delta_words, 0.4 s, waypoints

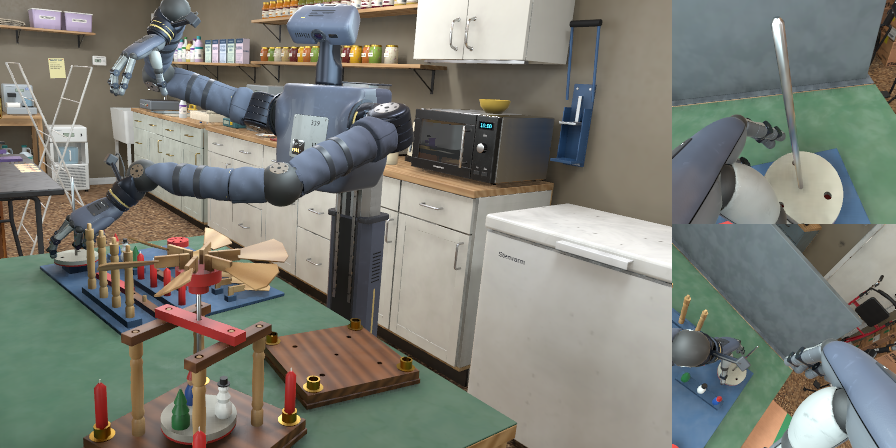R -461 54 1429, 0 100 0, -66 0 -75, 96, tips 15 -12 123, 21 106 124, 4 106 125, -13 107 122, -28 104 102. L -561 398 1262, -37 88 30, 63 0 78, 96, tips 15 12 123, 24 -105 124, 6 -106 125, -10 -40 66, -22 -39 59. Base. Camera 466, 1 24 97, 100 -5 0

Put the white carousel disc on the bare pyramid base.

R right 0 L left 8 down 21 away 6 tipaway 0t500500500i500500500m500500500r500500501l500500500 B500500500
